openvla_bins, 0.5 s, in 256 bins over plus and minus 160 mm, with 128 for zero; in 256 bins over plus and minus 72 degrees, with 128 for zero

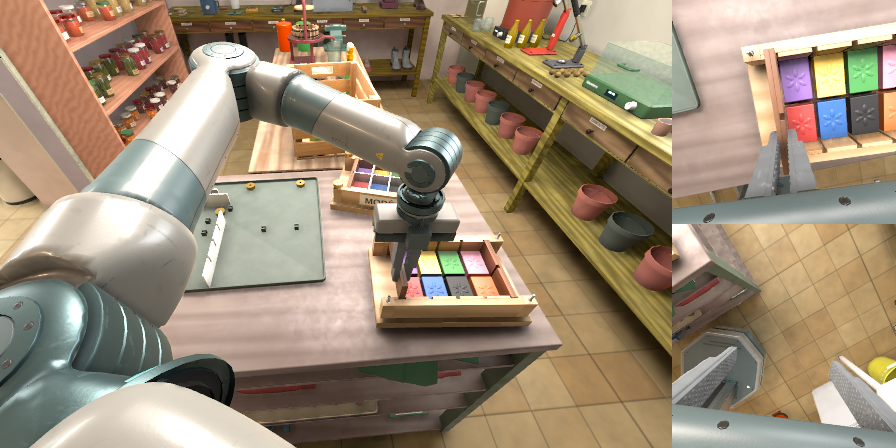R 526 267 289, 0 71 70, 83 40 -40, 128. L 128 97 584, 0 71 70, 100 -1 0, 11. Base. Head 34 45. Camera 1426, 0 -71 -71

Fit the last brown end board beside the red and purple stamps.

128 128 128 128 128 128 255 128 147 146 128 128 128 0 128 128 128 128 128
